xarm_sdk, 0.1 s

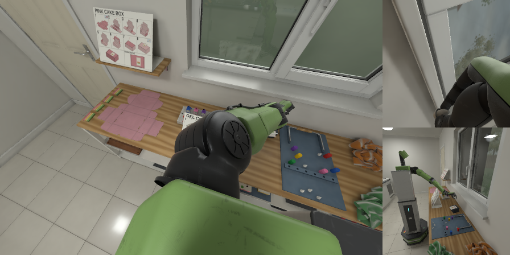R -338 -755 1004, -79 -30 -54, -17 -74 65, 2, tips 15 35 125, 16 58 125, 6 45 66, -10 42 58. Base. Head -72 56. Camera 72 -68 1603, 17 -53 -83, -95 -31 0
arm.set_servo_cartesian([-338.3, -754.9, 1004.4, 129.6, 31.9, -45.6])
arm.set_gripper_position(13)
arm.move_thumb(15.3, 34.6, 124.5)
arm.move_index(15.9, 57.6, 125.4)
arm.move_middle(6.4, 44.5, 65.6)
arm.move_ring(-9.9, 42.1, 57.9)
base.move(0.0, 0.0, 0.0)
head.move(-72.0, 56.0)

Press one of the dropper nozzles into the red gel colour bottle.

arm.set_servo_cartesian([-287.3, -790.7, 1024.8, 125.5, 31.4, -46.7])
arm.set_gripper_position(4)
arm.move_thumb(16.1, 40.9, 122.2)
arm.move_index(16.4, 51.3, 123.3)
arm.move_middle(6.4, 44.5, 65.7)
arm.move_ring(-9.9, 42.5, 57.3)
base.move(-0.1, 0.0, 0.0)
